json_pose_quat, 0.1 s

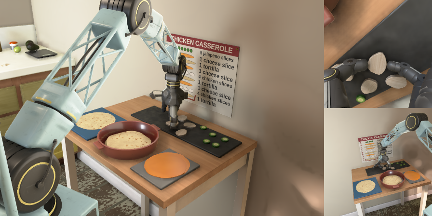R 848 25 875, -1 0 -100, 84 54 -1, 41, tips 0 -34 158, 30 125 157, 0 30 161, -30 124 157. Base. Camera -273 -534 1496, 80 44 -40, 49 -87 2
{"arm": {"position": [0.848, 0.025, 0.875], "rotation": [0.005, -0.480, -0.877, 0.003], "gripper": 0.041, "thumb": [0.000, -0.034, 0.158], "index": [0.030, 0.125, 0.157], "middle": [0.000, 0.030, 0.161], "ring": [-0.030, 0.124, 0.157]}, "base": [0.000, 0.000, 0.000]}

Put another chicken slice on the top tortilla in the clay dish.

{"arm": {"gripper": 0.031, "thumb": [0.000, -0.027, 0.158], "index": [0.030, 0.125, 0.156], "middle": [0.000, 0.025, 0.161], "ring": [-0.030, 0.125, 0.157]}}
